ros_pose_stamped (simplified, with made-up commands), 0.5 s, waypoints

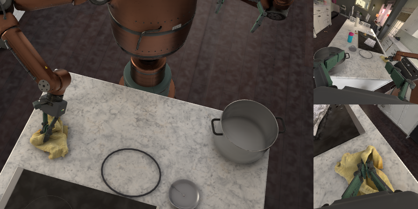R 458 -584 25, 47 -43 -77, -68 -73 -1, 2. L 379 202 433, 64 -68 -36, -68 -72 15, 138. Camera 1131 -368 1317, -47 19 -86, 28 96 6
right_pose: {position: {x: 0.4580, y: -0.5841, z: 0.0252}, orientation: {x: 0.875, y: -0.346, z: 0.317, w: 0.121}}
right_gripper: {position: 0.0022}
left_pose: {position: {x: 0.3785, y: 0.2017, z: 0.4328}, orientation: {x: 0.779, y: -0.267, z: 0.501, w: 0.265}}
left_gripper: {position: 0.1380}

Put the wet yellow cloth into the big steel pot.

right_pose: {position: {x: 0.5144, y: -0.5999, z: 0.0369}, orientation: {x: 0.876, y: -0.347, z: 0.313, w: 0.122}}
right_gripper: {position: 0.0043}
left_pose: {position: {x: 0.3793, y: 0.2007, z: 0.4327}, orientation: {x: 0.780, y: -0.267, z: 0.501, w: 0.265}}
